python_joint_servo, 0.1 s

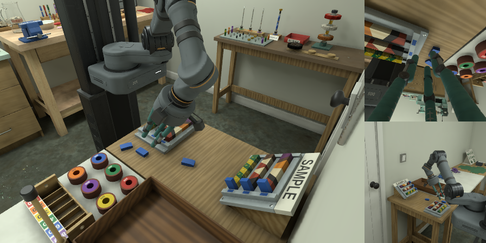R joints -32 64 44 91 -46 84 72, 396 -165 63, -51 -11 -86, 79 -46 -41, 33. Torso joints 732. Base. Camera 829 -522 531, -52 61 -59, 76 64 -1
arm.servo_j([-0.564, 1.116, 0.760, 1.586, -0.810, 1.462, 1.264])
arm.gripper.move(0.033)
torso.move(0.732)
base.move(0.000, 0.000, 0.000)

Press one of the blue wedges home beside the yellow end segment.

arm.servo_j([-0.444, 0.988, 0.913, 1.421, -0.915, 1.686, 1.454])
